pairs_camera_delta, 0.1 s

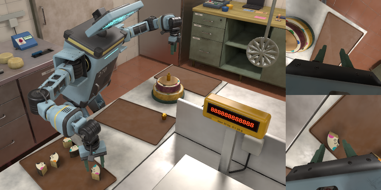R -214 320 1235, 1 84 54, -94 20 -29, 57. L 215 -306 1936, 1 84 54, 42 -49 76, 44. Base. Camera 1003, -1 -84 -54

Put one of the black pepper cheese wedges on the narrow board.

R: position x=+0 y=+3 z=+2 | L: position x=+0 y=+0 z=+0 | base forward=+0 left=+0 turn_left=+0.0
